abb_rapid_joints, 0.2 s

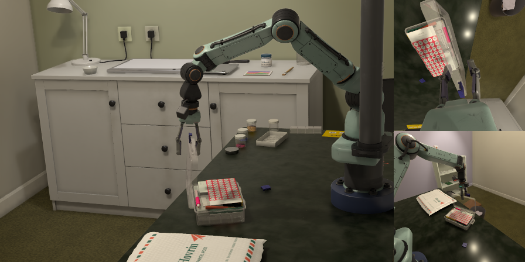R joints -47 42 -36 85 -36 46 -72, 403 220 177, 9 6 -99, 85 52 10, 36. Camera -415 1634 701, 47 -84 -28, -88 -47 -6
MoveAbsJ [-47.3,42.0,-35.8,85.1,-36.5,46.3,-71.5], vmax, fine, tool0;
g_MoveTo 36.0;

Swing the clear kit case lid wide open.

MoveAbsJ [-39.7,49.4,-28.1,69.4,-39.6,54.7,-65.4], vmax, fine, tool0;
